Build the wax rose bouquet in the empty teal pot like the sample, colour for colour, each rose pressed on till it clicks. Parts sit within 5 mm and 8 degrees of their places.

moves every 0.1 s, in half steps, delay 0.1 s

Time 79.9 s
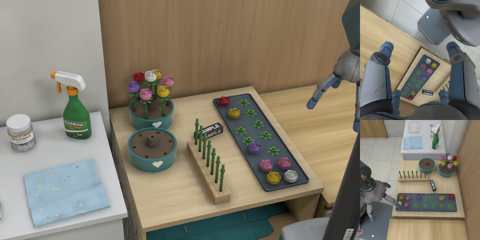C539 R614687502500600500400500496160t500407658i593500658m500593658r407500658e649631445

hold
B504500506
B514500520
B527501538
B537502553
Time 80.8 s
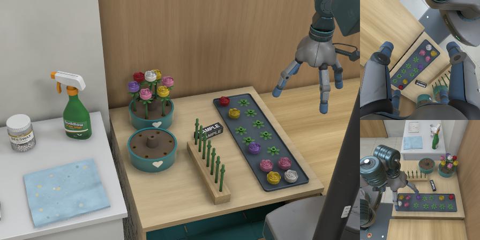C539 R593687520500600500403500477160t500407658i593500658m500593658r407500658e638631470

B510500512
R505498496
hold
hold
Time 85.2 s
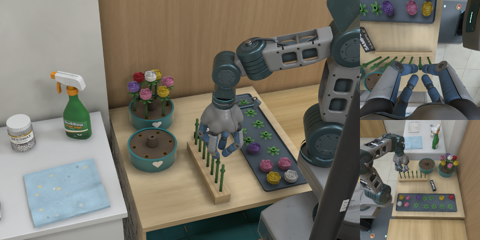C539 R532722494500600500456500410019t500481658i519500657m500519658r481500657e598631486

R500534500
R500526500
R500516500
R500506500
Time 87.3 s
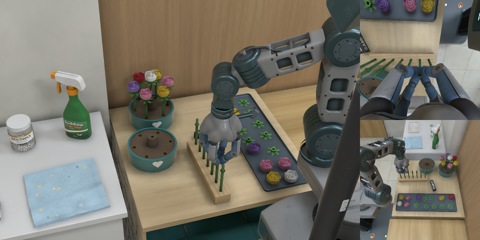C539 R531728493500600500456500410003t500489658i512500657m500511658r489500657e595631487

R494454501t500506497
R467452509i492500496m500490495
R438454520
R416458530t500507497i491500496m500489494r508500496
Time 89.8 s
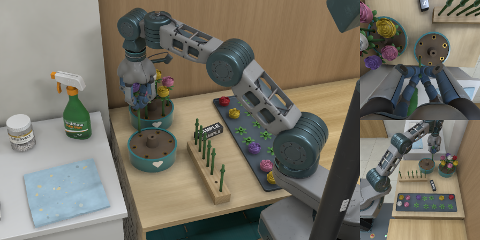C539 R473716539500600500456500410003t500489658i511500657m500511658r489500657e535657503

R503508499
R502510501
R500510500
R500510500
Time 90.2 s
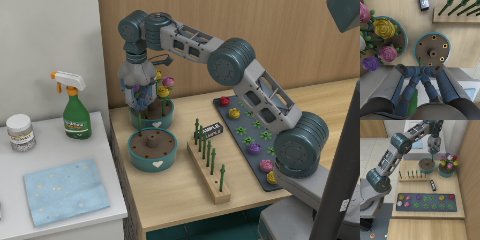C539 R473718539500600500456500410003t500489658i511500657m500511658r489500657e536656503

R500510500
R500510500
R500512500
R500512500
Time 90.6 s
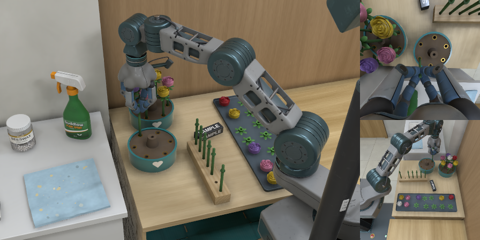C539 R473720539500600500456500410003t500489658i511500657m500511658r489500657e536657503

R500512500
R500510500
R500510500
R502512501
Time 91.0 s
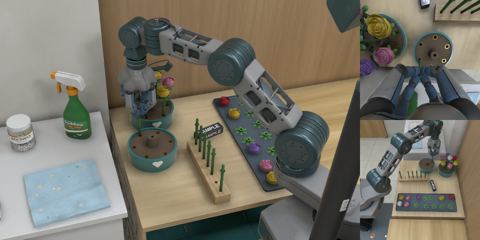C539 R473723539500600500456500410003t500489658i511500657m500511658r489500657e536657503

R502512501i491500496m501488494r508500496
R499510502
R500510500
R500512500
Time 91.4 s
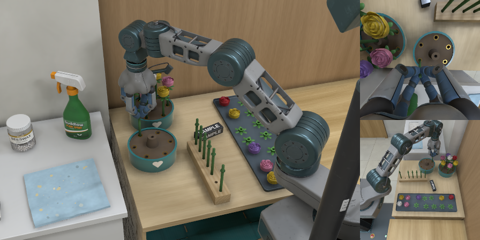C539 R473725539500600500456500410003t500489658i511500657m500511658r489500657e536657503

R502512501
R500510500
R500504500
hold
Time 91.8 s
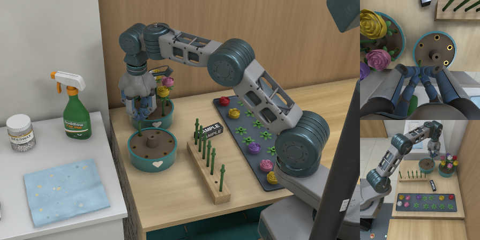C539 R473728539500600500456500410003t500489658i511500658m500511658r489500657e536657503

hold
Rm501488494
Rt500506497i493500496m501491495r507500496
Rt500502499i497500499m500496498r503500499
Rt500499500i501500500m500501500r499500500
Rt500497500i503500500m500503500r497500500
Rt500495500i505500500m500505500r495500500
Rt500492499i508500499m500508499r492500499
Rt500495500i505500500m500505499r495500500
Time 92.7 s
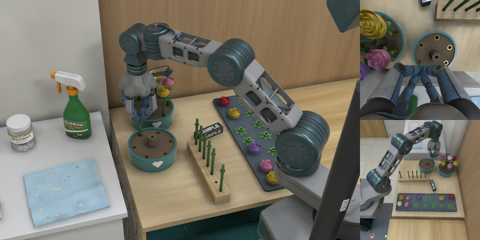C539 R473728539500600500456500410012t500485658i516500658m500515658r485500657e536657503

Rt500498500i502500500
hold
hold
hold
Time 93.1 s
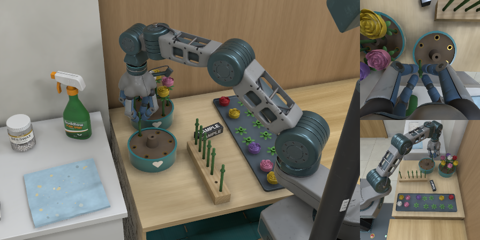C539 R473728539500600500456500410019t500481658i519500658m500519657r481500657e536657503

hold
hold
hold
hold
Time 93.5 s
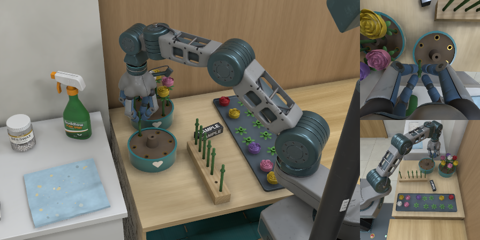C539 R473728539500600500456500410019t500481658i519500658m500519657r481500657e536657503

hold
hold
hold
hold
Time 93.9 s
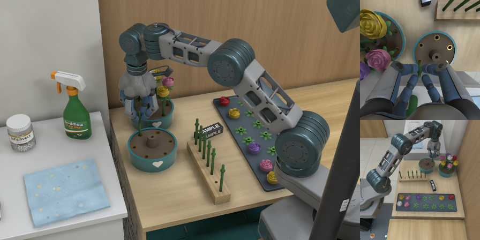C539 R473728539500600500456500410019t500481658i519500658m500519657r481500657e536657503

hold
R502488501
R502478501
R500468500
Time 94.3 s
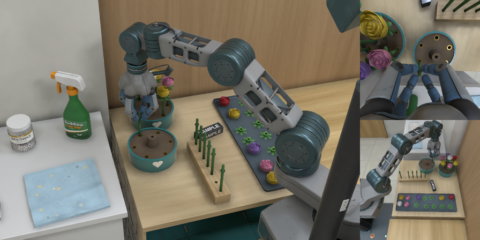C539 R473726539500600500456500410019t500481658i519500658m500519657r481500657e536657503

R504464498
R526460484
R553460466
R573468451
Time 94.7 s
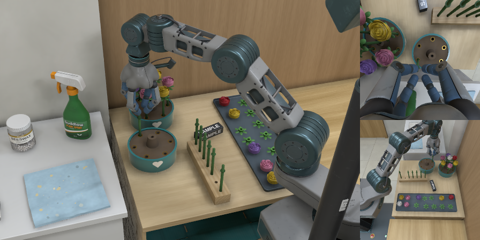C539 R475720538500600500456500410019t500481658i519500658m500519657r481500657e538654502

R582482445
R586494442
R586498442
R586502442
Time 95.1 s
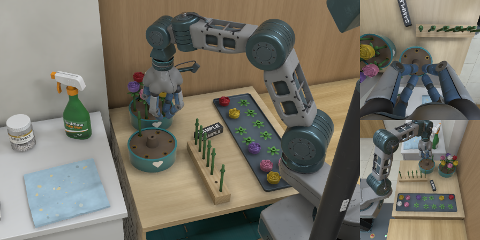C539 R494715525499600500456500410019t500481658i519500658m500519657r481500657e556639495

R586504442
R586508442
R586510442
R583514443
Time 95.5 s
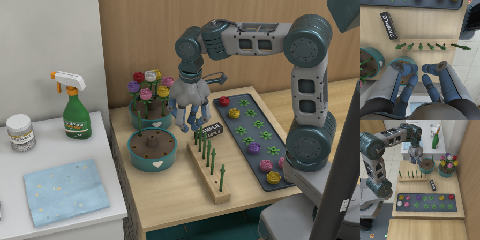C539 R513716513499600500456500410019t500481658i519500658m500519657r481500657e575632487

R578516447
R560518459
R541518472
R519512486
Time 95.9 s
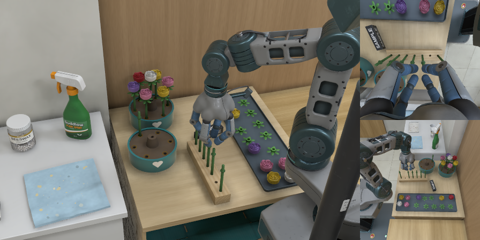C539 R528720503499600500456500410019t500481658i519500658m500519657r481500657e592630482

hold
R500500500
hold
R500502500
R497514501
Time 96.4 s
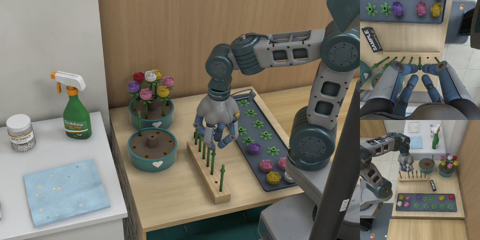C539 R529721502500600500456500410019t500481658i519500658m500519657r481500657e594630481

R497526501
R498534499
R501536498
R500526500
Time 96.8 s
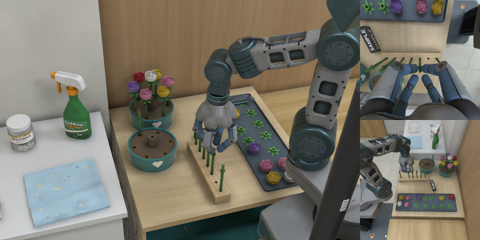C539 R529726502500600500456500410019t500481658i519500658m500519657r481500657e591630482

R500516500
hold
R500502500
hold
